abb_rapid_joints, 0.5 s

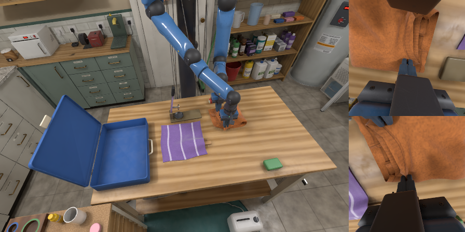R joints -32 54 22 0 -77 -146, 604 107 28, 0 -1 -100, 5 100 -1, 5. L joints -18 5 104 -3 -101 15, 472 99 32, 14 0 -99, -5 -100 -1, 4. Torso joints 738. Base. Camera 1173 -219 837, -66 2 -75, 13 99 -8
T_ROB_R: MoveAbsJ [-31.7,54.4,22.0,-0.3,-76.6,-145.6], vmax, fine, tool0;
T_ROB_R: g_MoveTo 5.1;
T_ROB_L: MoveAbsJ [-18.0,4.7,104.4,-2.6,-101.3,14.5], vmax, fine, tool0;
T_ROB_L: g_MoveTo 3.9;
Set_torso [738.4];
Set_base [0.0,0.0,0.0];

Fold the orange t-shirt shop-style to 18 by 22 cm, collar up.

T_ROB_R: MoveAbsJ [-31.7,55.1,20.2,-0.4,-75.4,-145.6], vmax, fine, tool0;
T_ROB_R: g_MoveTo 0.0;
T_ROB_L: MoveAbsJ [-17.9,4.8,103.9,-2.5,-101.1,14.5], vmax, fine, tool0;
T_ROB_L: g_MoveTo 0.0;
Set_base [0.0,-0.1,0.0];
